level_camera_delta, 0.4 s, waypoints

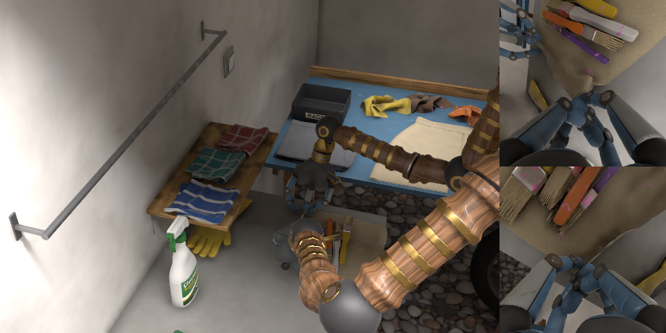R 160 1277 1514, -23 96 -18, -95 -18 27, 23, tips 0 -10 175, -25 0 113, 0 33 179, 15 0 152. L 101 1237 1268, -8 81 59, 85 37 -39, 0, tips 0 5 175, -25 0 113, -1 -12 179, 15 0 152. Base. Camera 2206, -1 59 81, 100 1 0

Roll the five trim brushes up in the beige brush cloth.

R501500504501499501499t500500500i499500501m500500500r502500498 L500500500t500498498i499500500m501508495r503500498
